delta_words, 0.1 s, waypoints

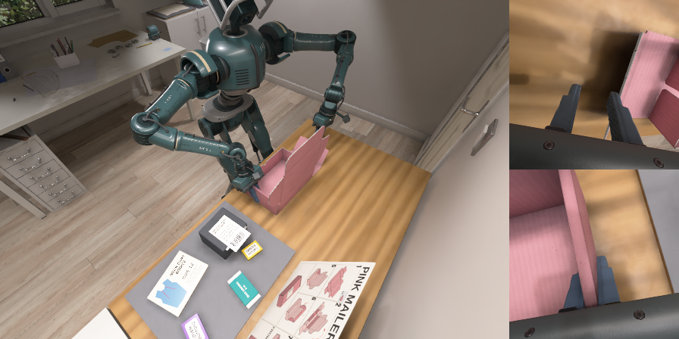R 2 777 521, 35 88 -31, -66 0 -75, 9. L 273 741 813, -18 96 -22, -64 -28 -72, 34. Base. Camera 1621, -1 76 65, 100 1 0

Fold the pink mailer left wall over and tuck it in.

R right 3 away 3 tipright 1 close 9 L left 13 up 4 near 13 tipnear 4 tipleft 4 open 11 B500499500
